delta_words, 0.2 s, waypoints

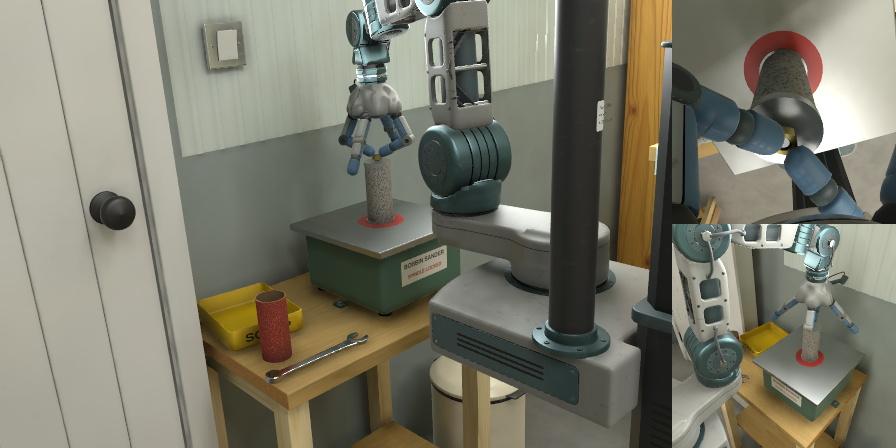R 61 293 1312, 0 100 0, 91 0 -42, 8, tips 0 -13 129, 124 0 139, 0 14 129, -124 0 138. Camera 566, -2 30 95, 100 8 0

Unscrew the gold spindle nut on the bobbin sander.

R right 1 down 2 near 1 ccw 25 close 8t500501497i498500502m500496496r505500504
